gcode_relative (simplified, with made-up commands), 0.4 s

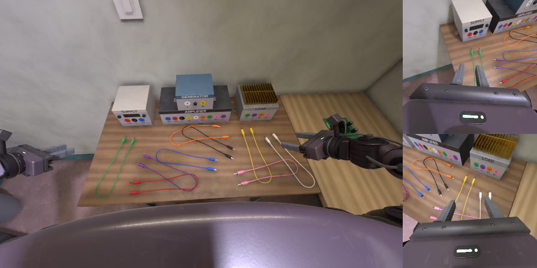R 390 -360 968, 60 34 -72, 50 -87 0, 70. L 386 452 986, 65 -31 -69, -42 -91 0, 26. Base. Camera 121 -4 1476, 53 -3 -85, -6 -100 0

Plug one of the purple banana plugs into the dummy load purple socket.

T1 G91 G1 X6.5 Y89.8 Z-16.4 A-1.2 B2.0 C5.4 S25.7
